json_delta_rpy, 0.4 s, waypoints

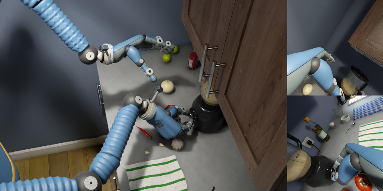R 985 -78 1002, 81 31 -49, 7 -89 -45, 6, tips 25 53 197, 29 99 199, 11 72 101, -19 69 90. L 914 84 1249, 65 -66 -38, -74 -65 -13, 154, tips 26 17 196, 37 -167 199, 7 -168 200, -22 -168 194. Camera 425 -872 2362, 24 57 -78, 92 -39 0

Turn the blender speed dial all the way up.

{"right": {"position": {"x": 2.9, "y": -0.4, "z": -3.9}, "rotation": {"roll": 17.7, "pitch": 2.4, "yaw": -0.5}, "grip": 0.00, "thumb": {"thumb_x": 3.4, "thumb_y": 12.0, "thumb_z": -3.2}, "index": {"index_x": 2.7, "index_y": -13.6, "index_z": -4.3}, "middle": {"middle_x": 0.0, "middle_y": 0.1, "middle_z": 0.0}, "ring": {"ring_x": 0.0, "ring_y": 0.0, "ring_z": -0.1}}, "left": {"position": {"x": 0.4, "y": 0.0, "z": -0.2}, "rotation": {"roll": -0.2, "pitch": -0.1, "yaw": 0.0}, "thumb": {"thumb_x": 0.6, "thumb_y": 1.0, "thumb_z": 0.1}, "index": {"index_x": -0.1, "index_y": 0.4, "index_z": 0.3}, "middle": {"middle_x": -0.4, "middle_y": -0.6, "middle_z": -0.2}, "ring": {"ring_x": -0.4, "ring_y": -0.1, "ring_z": -0.1}}}
